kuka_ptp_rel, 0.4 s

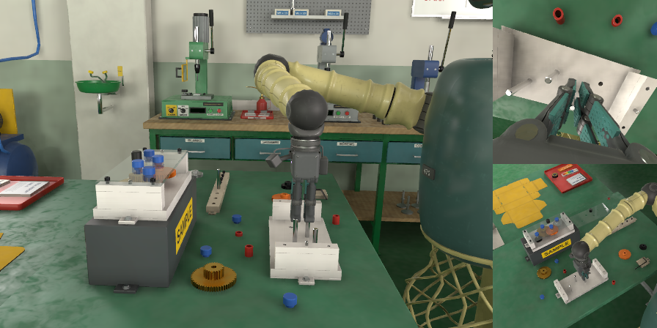R joints 104 18 83 115 101 82 -78, 554 130 927, -1 0 -100, -12 -99 0, 9. Torso joints 552. Base. Camera 761 1029 1271, -9 -97 -25, -100 9 2

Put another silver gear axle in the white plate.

PTP_REL {A1 -0.17, A2 -0.01, A3 -0.20, A4 -0.04, A5 -0.22, A6 -0.16, A7 -0.04}
GRIP(0.0)
